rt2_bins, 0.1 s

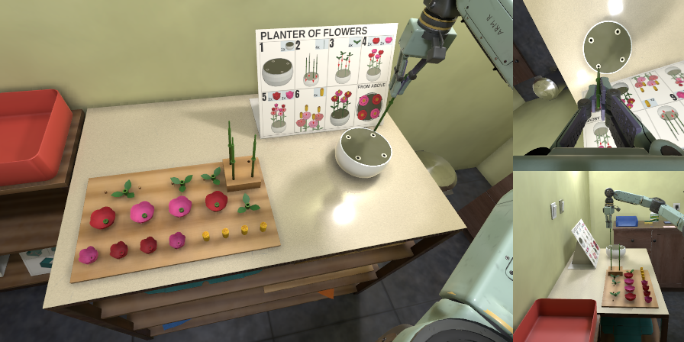R 832 -97 228, 0 0 -100, 0 100 0, 5. Base. Camera 229 197 629, 59 3 -81, 13 -99 6

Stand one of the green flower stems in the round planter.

0 127 128 127 128 128 128 255 128 128 128
